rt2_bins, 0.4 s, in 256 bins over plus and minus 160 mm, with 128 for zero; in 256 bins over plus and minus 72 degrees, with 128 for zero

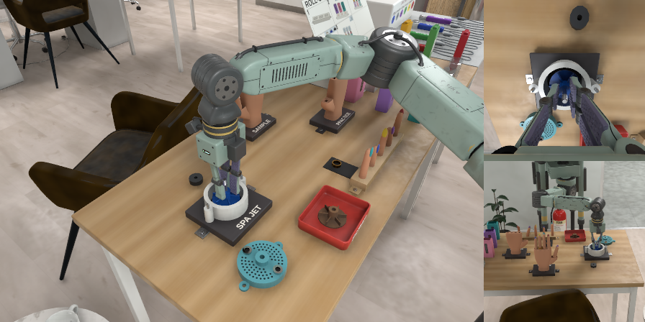R 736 57 71, 0 0 -100, -21 -98 0, 17. Base. Camera 462 513 579, 35 -69 -64, -90 -44 -3

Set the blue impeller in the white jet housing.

0 128 129 116 128 128 128 254 128 128 128
